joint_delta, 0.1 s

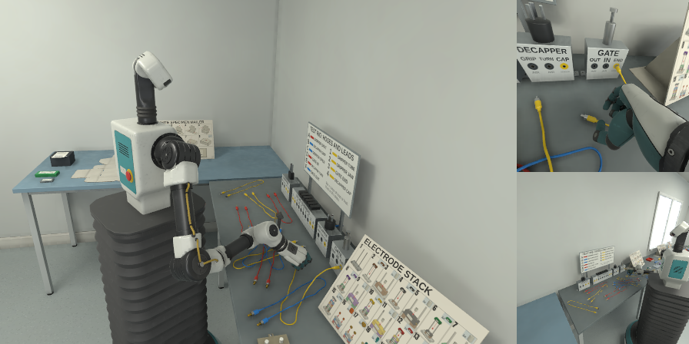R joints -21 29 111 -7 -57 91, 379 -401 35, 38 20 -90, 47 -88 0, 12, tips 17 28 106, 18 66 108, 6 43 74, -10 41 66, -21 39 59. Torso joints 419. Base. Camera -494 -1080 846, 64 68 -37, 74 -67 4

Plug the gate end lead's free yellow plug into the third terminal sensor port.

R510488491496501490501t500500500i500499500m500500500r500500500l501500499 B500500500
